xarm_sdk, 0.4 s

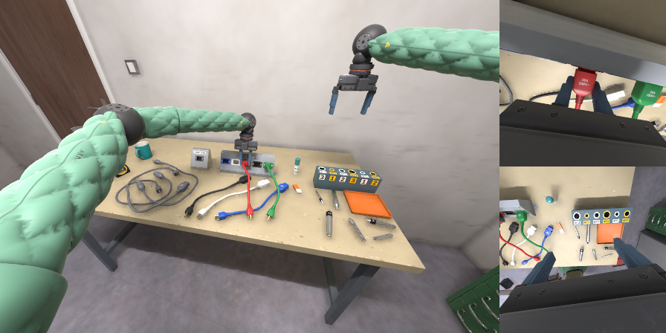R 798 -363 374, 0 0 -100, 0 -100 0, 110. L 895 32 81, -26 4 -97, -17 -99 0, 34. Camera 151 -2 542, 84 1 -54, 1 -100 0
right.set_servo_cartesian([798.5, -363.2, 373.8, 180.0, 0.0, 0.0])
right.set_gripper_position(850)
left.set_servo_cartesian([894.7, 32.1, 81.3, -180.0, 15.0, -9.9])
left.set_gripper_position(262)

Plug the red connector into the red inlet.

right.set_servo_cartesian([801.0, -363.8, 372.0, 180.0, 0.2, 0.0])
left.set_servo_cartesian([899.4, 32.0, 79.0, -180.2, 14.8, -10.1])
left.set_gripper_position(188)
